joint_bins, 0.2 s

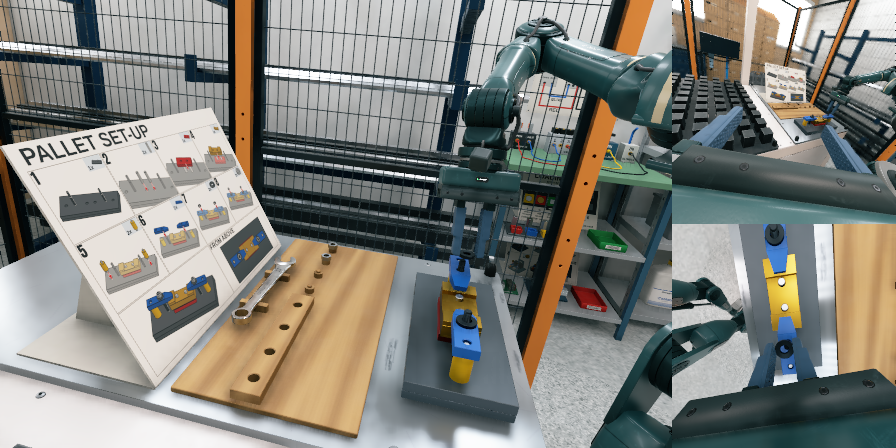R joints 41 109 -57 138 -84 57 -24, 274 -346 117, 13 20 -97, 82 -57 0, 24. L joints 18 35 22 103 -66 89 -47, 439 278 287, 31 -95 -7, -95 -31 3, 110. Torso joints 474. Base. Camera 751 78 376, -46 -81 -37, -88 46 8

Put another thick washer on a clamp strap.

127 126 128 127 126 128 129 33 128 128 128 128 128 128 128 255 128 128 128 128
